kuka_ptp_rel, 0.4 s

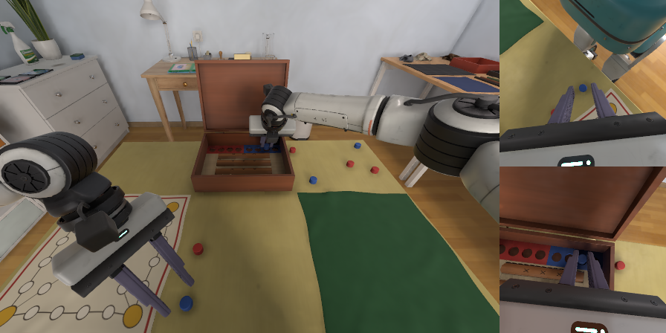R joints 95 10 -106 60 -108 58 59, 717 -62 40, 57 1 -82, 1 -100 -1, 20. L joints 75 60 -70 137 109 -83 -48, 249 127 61, -24 -35 -91, -82 57 0, 40. Torso joints 216. Base. Head 0 42. Camera 154 0 432, 74 0 -67, 0 -100 0

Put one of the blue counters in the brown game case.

R: PTP_REL {A1 -0.47, A2 -0.36, A3 -0.44, A4 -0.31, A5 -0.52, A6 -0.17, A7 0.25}
R: GRIP(0.0)
L: PTP_REL {A1 -0.02, A2 0.03, A3 0.00, A4 -0.02, A5 0.01, A6 0.01, A7 -0.05}
